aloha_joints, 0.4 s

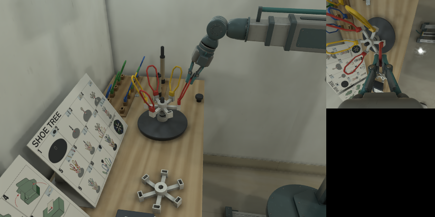R joints 8 89 42 43 4 -68 -101, 673 -72 243, 37 2 -93, -93 -3 -37, 5. Torso joints 705. Base. Camera 652 834 749, 12 -80 -59, -99 -14 -1
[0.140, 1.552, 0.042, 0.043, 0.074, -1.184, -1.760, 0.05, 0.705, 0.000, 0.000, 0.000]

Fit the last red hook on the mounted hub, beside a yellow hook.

[0.140, 1.549, 0.042, 0.043, 0.074, -1.182, -1.760, 0.24, 0.705, 0.000, 0.000, 0.000]
